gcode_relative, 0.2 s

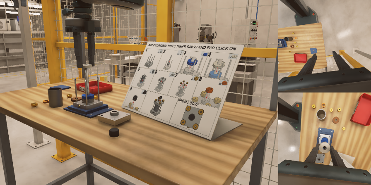R 486 -228 1028, -1 0 -100, 100 0 -1, 47. L 560 383 1296, -1 -1 -100, -1 100 -1, 70. Base. Camera -100 -953 1140, 76 60 -24, 62 -79 -1

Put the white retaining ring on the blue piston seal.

T1 G91 G1 X-0.2 Y0.2 Z-3.7 A0.0 B0.0 C0.0 S36.7
